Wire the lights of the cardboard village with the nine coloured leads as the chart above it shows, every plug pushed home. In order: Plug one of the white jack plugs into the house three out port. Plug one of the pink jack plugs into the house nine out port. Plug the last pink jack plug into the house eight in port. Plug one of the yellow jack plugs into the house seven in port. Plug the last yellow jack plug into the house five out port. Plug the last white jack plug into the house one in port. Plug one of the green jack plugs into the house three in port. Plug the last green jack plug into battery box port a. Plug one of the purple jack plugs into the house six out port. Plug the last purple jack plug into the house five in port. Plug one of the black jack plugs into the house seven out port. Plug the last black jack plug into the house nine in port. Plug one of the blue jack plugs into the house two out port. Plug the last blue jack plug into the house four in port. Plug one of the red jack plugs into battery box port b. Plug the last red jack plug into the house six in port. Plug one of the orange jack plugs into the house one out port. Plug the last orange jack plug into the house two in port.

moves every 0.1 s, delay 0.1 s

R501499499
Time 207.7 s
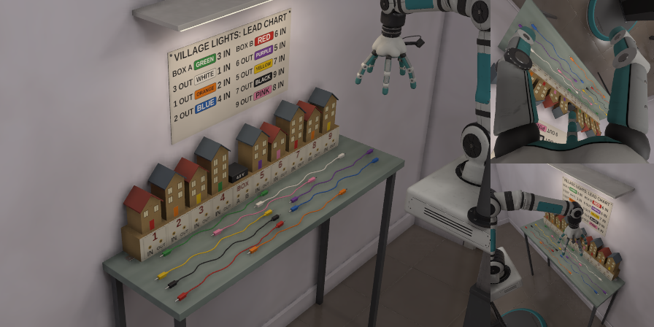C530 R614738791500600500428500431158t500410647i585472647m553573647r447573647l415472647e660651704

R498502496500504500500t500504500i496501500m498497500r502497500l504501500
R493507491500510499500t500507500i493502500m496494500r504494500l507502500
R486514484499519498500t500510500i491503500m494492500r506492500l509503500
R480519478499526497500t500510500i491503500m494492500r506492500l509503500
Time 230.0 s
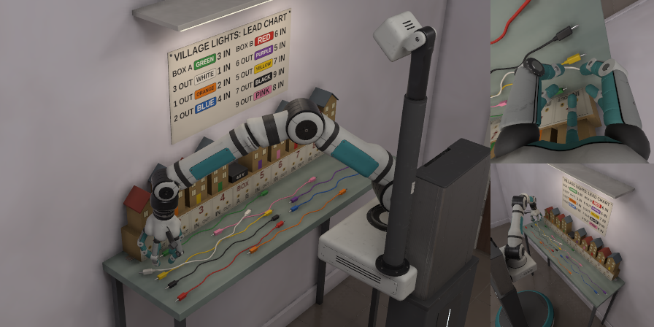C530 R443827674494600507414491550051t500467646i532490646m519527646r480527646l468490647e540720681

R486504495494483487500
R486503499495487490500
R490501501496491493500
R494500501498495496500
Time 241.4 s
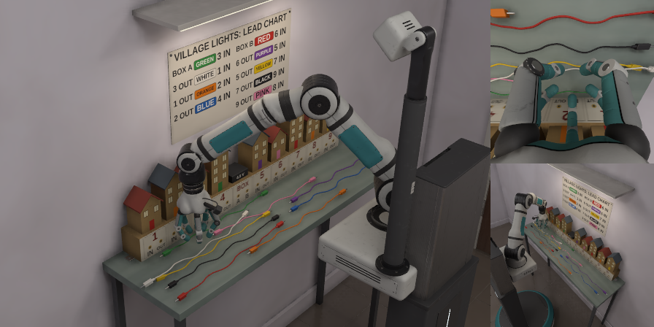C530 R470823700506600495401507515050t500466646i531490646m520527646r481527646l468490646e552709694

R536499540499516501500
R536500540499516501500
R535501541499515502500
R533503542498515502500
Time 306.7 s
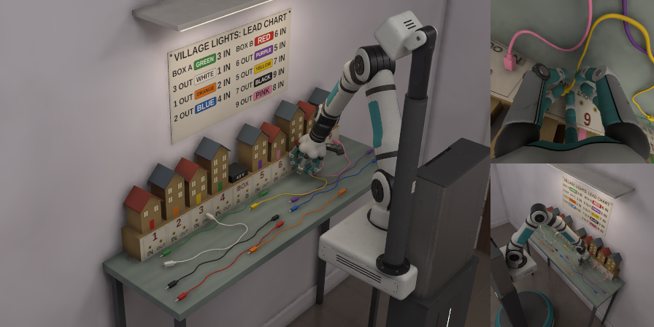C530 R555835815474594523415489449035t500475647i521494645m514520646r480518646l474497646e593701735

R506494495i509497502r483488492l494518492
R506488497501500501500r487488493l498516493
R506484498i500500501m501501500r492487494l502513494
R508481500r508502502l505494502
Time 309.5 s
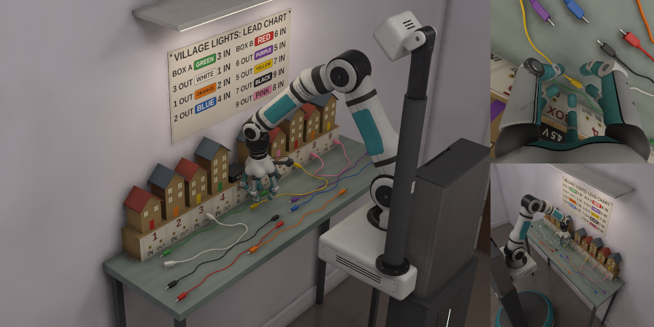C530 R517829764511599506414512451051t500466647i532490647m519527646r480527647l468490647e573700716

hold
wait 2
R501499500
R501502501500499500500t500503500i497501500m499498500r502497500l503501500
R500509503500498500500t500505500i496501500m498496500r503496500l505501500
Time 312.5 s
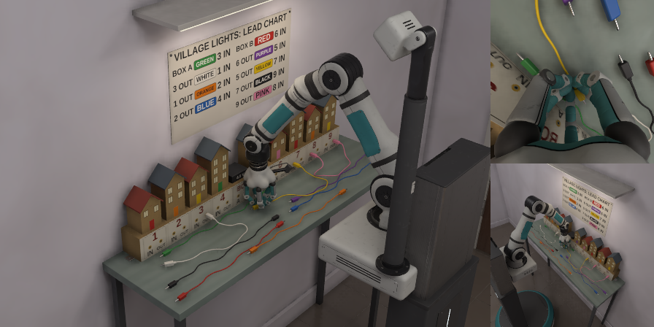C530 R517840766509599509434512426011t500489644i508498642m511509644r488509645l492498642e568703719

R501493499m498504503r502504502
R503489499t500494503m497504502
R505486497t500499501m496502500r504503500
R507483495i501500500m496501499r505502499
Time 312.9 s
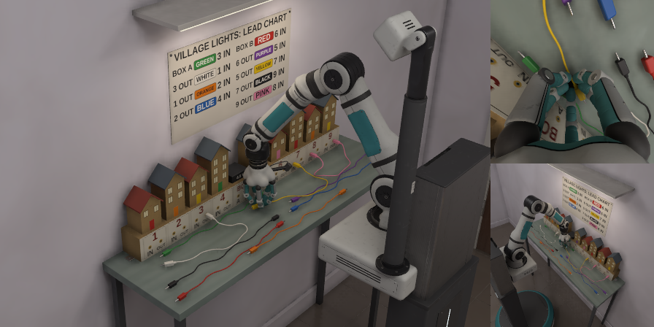C530 R516838765509599509434512426020t500483647i515495646m512514648r487513647l485495646e569702718

R507484495m495500499r506501499
Rm495500498r506500499
R502498499m494499498r507499499
Rm494499497r507499498
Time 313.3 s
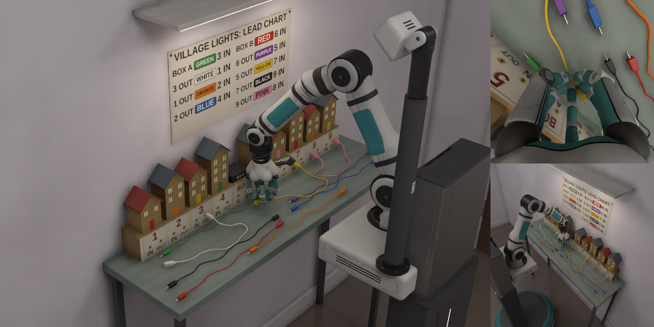C530 R519832763508599509434512426021t500484647i516495646m512515648r488515648l485495647e573699715

Rm493498497r507498497
Rr508498497
Rm492498497r508498497
Rm492497497r508498497
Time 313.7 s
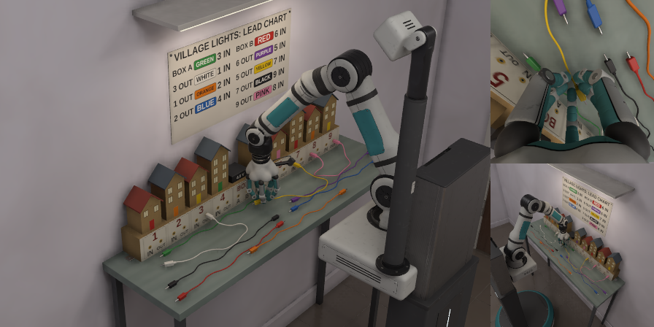C530 R518832763509599509434512426020t500484647i516495646m512515648r488514648l485495647e573699715

R503499503m491497497
R510498512500501501500r509497496
R519497523500505501500m491497496
R529497534500511501500m490497496r510497496
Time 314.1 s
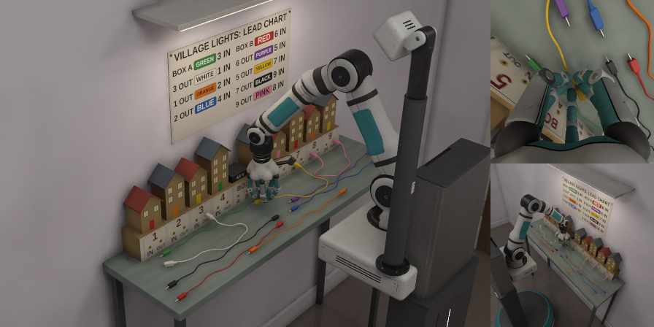C530 R520832766508599509434512426019t500484647i516495646m512514648r488514648l485495647e574699716

R535497541500517502500
R538498543500522502500m490497496
R537498541500527502500r511498496
R531498533500531502500m489497496
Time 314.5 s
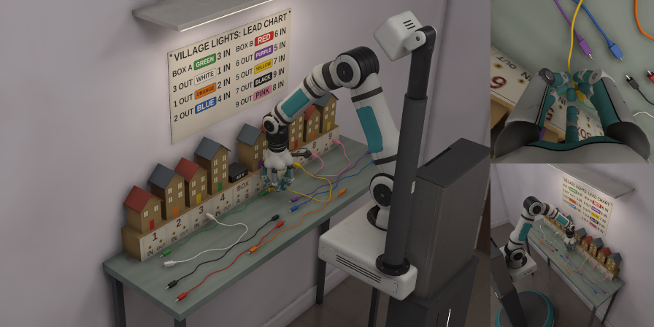C530 R534831782507600506418510444018t500484647i516495646m511514647r488513647l485495647e579699723

R522498521500533502500
R510498508500534503500m488497495r512498495
R501498497500534503500
R494499490500534503500
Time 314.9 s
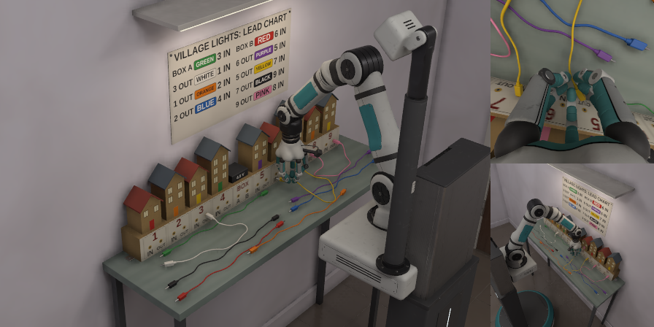C530 R543831792506600502401506489018t500484647i516495646m511513647r489513647l485495647e583700728

R491500486500534503500m488497495r513498495
R489501482500534503500m487497495
R488503481500532503500
R488506485500525502500r514498495
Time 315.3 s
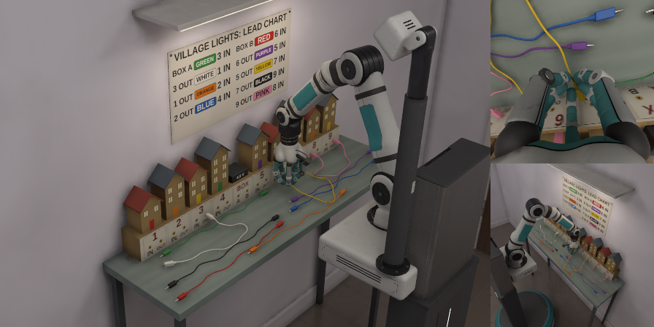C530 R539831786502600501408502540018t500484647i516495646m511513647r489513647l485495647e583699725

R488508492499517501500m486497495
R491508499499508501500
R494506503
R498502503r515498494
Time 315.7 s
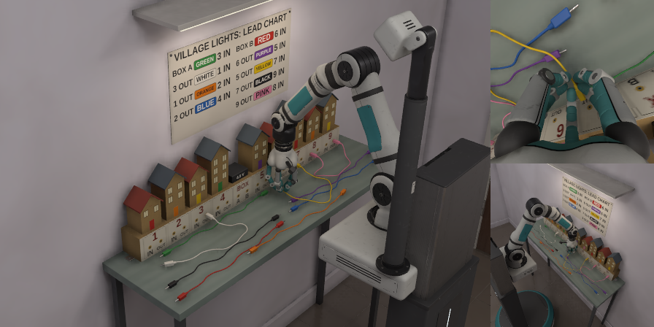C530 R534834782500600500422501563018t500484647i516495646m511513647r489513647l485495647e580701726

Rm485498494
hold
Rr516498494
R501500500
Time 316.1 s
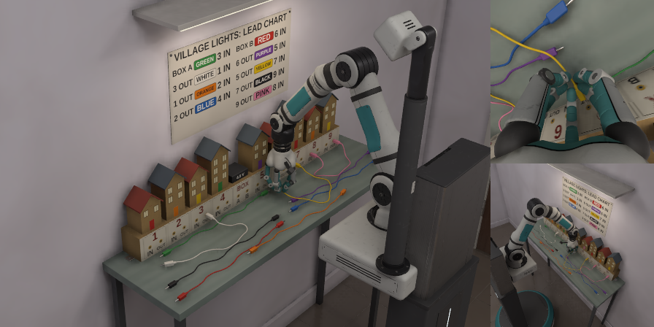C530 R533835783500600500422500563018t500484647i516495646m511513647r489513647l485495647e579701727

R498500503m484498494
R496499505r517498494
R497499504m484498493
R499499502
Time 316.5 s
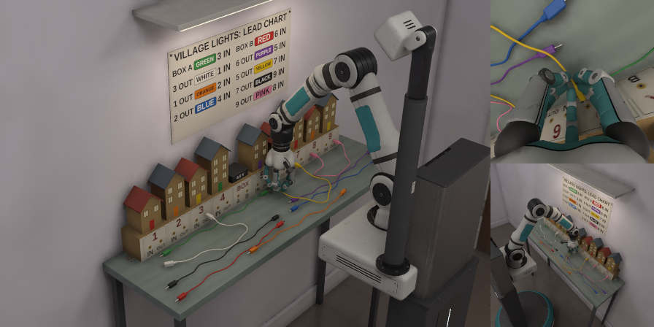C530 R532835784500600500422500563018t500484647i516495646m511513647r489513647l485495647e578702728

R499499501m483498493
R499499501r518497493
R499499501
R499499502
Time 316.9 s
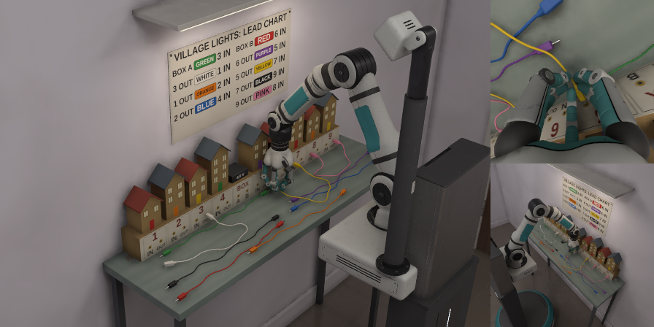C530 R531835785500600500422500563018t500484647i516495646m511513647r489513647l485495647e578702728

Rm482498493r518498493
hold
Rr519498493
Rm481498493
hold
R501498501m481499493
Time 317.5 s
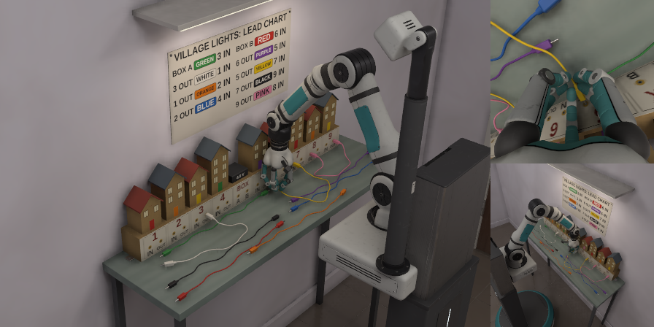C530 R530835785500600499422500563017t500484647i516495646m511513647r489513647l485495647e578703728

R501497502m480499493r519499492
R501496502r520499492
R500495502
R500494502
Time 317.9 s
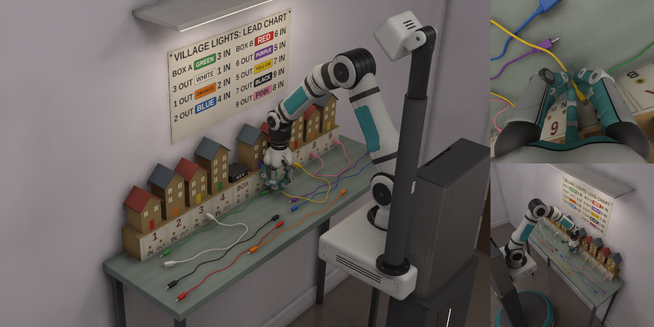C530 R531835786500600499422501562017t500484647i516495646m511513647r489513647l485495647e578703728

R501495502501501501500m479499492
R500497502502501502500
R499499502504500504500t500501499m479500492
R498499502505500505500r521499491
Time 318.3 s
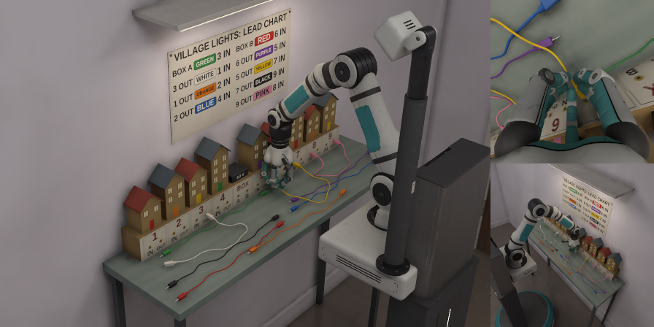C530 R531833786499600500422499563017t500483647i516495646m511512647r489513647l485495647e579702728

R498499503506500507500m479500492
R497499505507500508500m478501492
R497499504508500509500r522500491
R496499505509500510500
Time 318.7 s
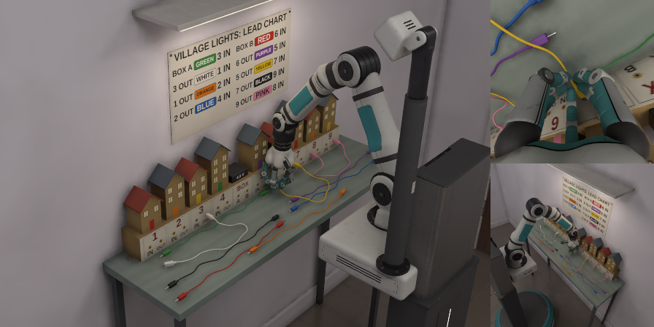C530 R530834787491599508423488562016t500483647i516495646m511511646r489512646l485495647e581700726

R495499506509500509500t500502499m478503493
R495498505507500507500m477503492
R495497506505500505500t500503499r523503493
R495497506503501504500
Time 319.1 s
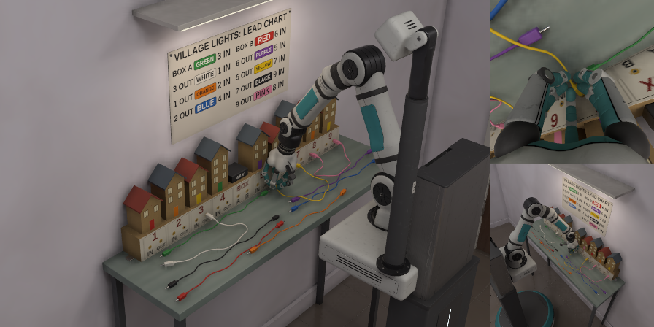C530 R529834788480596518425473560016t500482647i516495646m511511646r489510645l485495647e583698723

R495497506503500503500t500504498m477505493r524505494
R496497506502500502500m476506494r524506494
Rm476506493r524506493
Rr524507493
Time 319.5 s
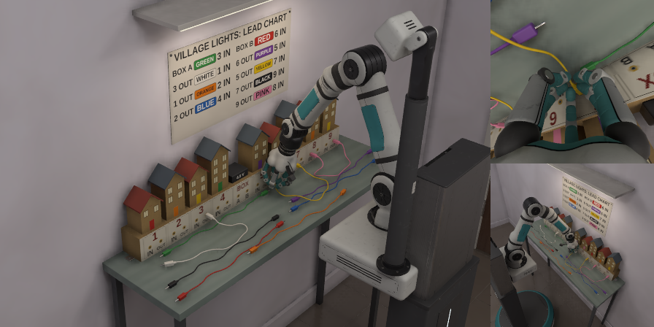C530 R528834788477595520426470560015t500483647i516495646m511511646r489510646l485495647e583698723

Rm475507493
R498497503t500501499i502499500m477509493r523510494l497499500
R502498499t500496499i506498500m479513494r521514494l494498500
R506498496t500491499i509497500m482517494r518518494l491497500
R507498495t500486499i511496500m485519493r515520494l490497500
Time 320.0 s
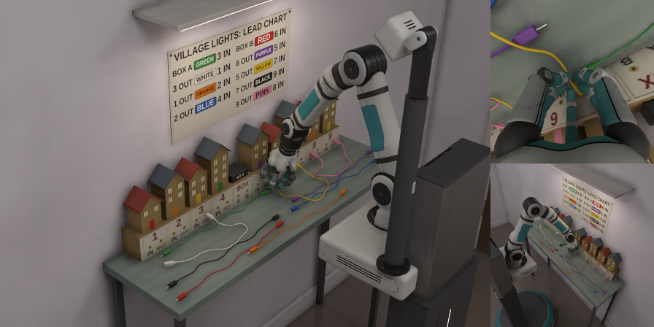C530 R529834788477595520426470560019t500483646i517495646m511515647r489514646l482494646e584698722

R506498496t500484500i511496500m488518493r512519494l489497500
R505496496t500490501i508497500m488516493r511517494
R504492497m491511495r510512495
R503487496t500500501m492505496r509507496l497499500
